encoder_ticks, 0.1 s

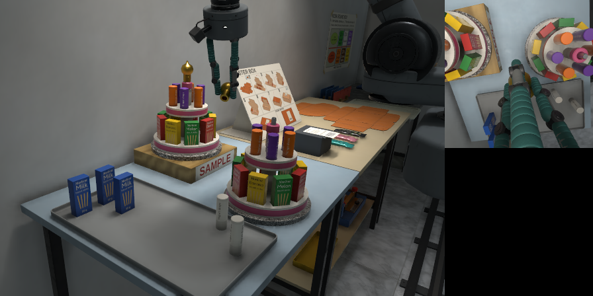R joints -23 23 24 96 -36 66 50, 594 -14 284, 7 -25 -96, -85 -51 7, 36. Torso joints 791. Base. Camera 113 723 447, 52 -78 -34, -82 -57 4
1790,2307,2322,3145,1642,2800,2614,36,791,0,0,2048

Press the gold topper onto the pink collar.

1714,2331,2299,3218,1505,2780,2781,25,791,0,0,2048
